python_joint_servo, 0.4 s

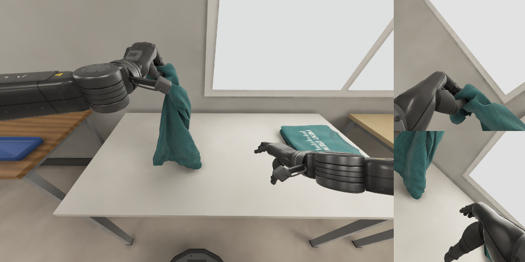R joints -33 110 22 144 38 -49 82, 373 -245 1019, 18 4 -98, 97 17 18, 96, tips 15 -12 123, 21 106 124, 4 106 125, -13 107 122, -28 104 102. L joints 121 48 -101 124 21 -64 92, 537 115 1296, 79 -14 -59, -58 10 -81, 4, tips 17 -34 125, 22 -54 127, 4 -52 126, -13 -47 122, -28 -49 109. Torso joints 332. Base. Head 0 40. Camera 84 -1 1432, 75 0 -66, 0 -100 0
right.servo_j([-0.571, 1.918, 0.383, 2.512, 0.663, -0.855, 1.427])
right.gripper.move(0.096)
right.move_thumb(0.015, -0.012, 0.123)
right.move_index(0.021, 0.106, 0.124)
right.move_middle(0.004, 0.106, 0.125)
right.move_ring(-0.013, 0.107, 0.122)
right.move_little(-0.028, 0.104, 0.102)
left.servo_j([2.108, 0.836, -1.763, 2.157, 0.374, -1.111, 1.605])
left.gripper.move(0.004)
left.move_thumb(0.017, -0.034, 0.125)
left.move_index(0.022, -0.054, 0.127)
left.move_middle(0.004, -0.052, 0.126)
left.move_ring(-0.013, -0.047, 0.122)
left.move_little(-0.028, -0.049, 0.109)
torso.move(0.332)
base.move(0.000, 0.000, 0.000)
head.move(0.000, 0.699)

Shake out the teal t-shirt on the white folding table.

right.servo_j([-0.573, 1.918, 0.384, 2.512, 0.661, -0.855, 1.428])
left.servo_j([2.211, 0.837, -1.702, 2.065, 0.429, -1.014, 1.543])
left.gripper.move(0.000)
left.move_thumb(0.019, -0.073, 0.107)
left.move_index(0.019, -0.030, 0.116)
left.move_middle(0.005, -0.040, 0.120)
left.move_little(-0.027, -0.049, 0.109)
head.move(-0.003, 0.698)
